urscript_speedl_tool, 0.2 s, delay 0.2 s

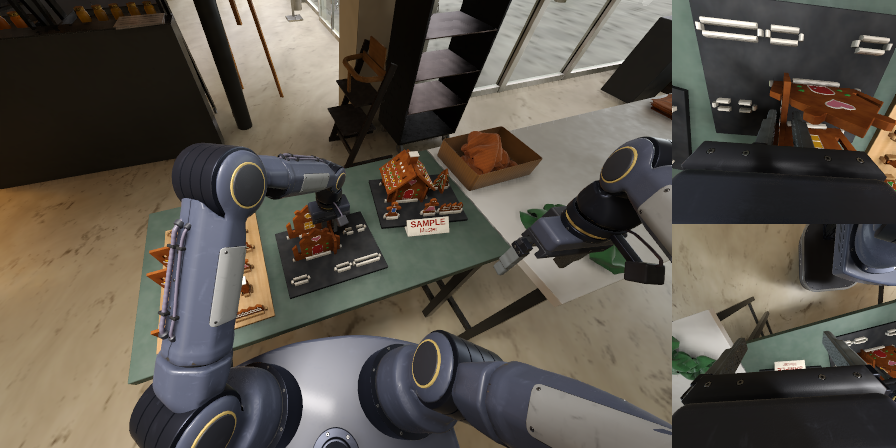R 361 418 214, 0 100 0, -99 0 -12, 110. L -20 649 457, 0 100 0, -95 0 -32, 22. Base. Camera 1537, 0 81 59, 100 0 0

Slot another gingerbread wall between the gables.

speedl(in_tool([0.000, 0.000, 0.000, 0.00, 0.00, 0.00]), a=5) # right
rq_move(0) # right
speedl(in_tool([-0.001, 0.001, -0.157, 0.00, 0.00, -0.20]), a=5) # left
rq_move(195) # left
set_base([0.000, 0.000, 0.00])
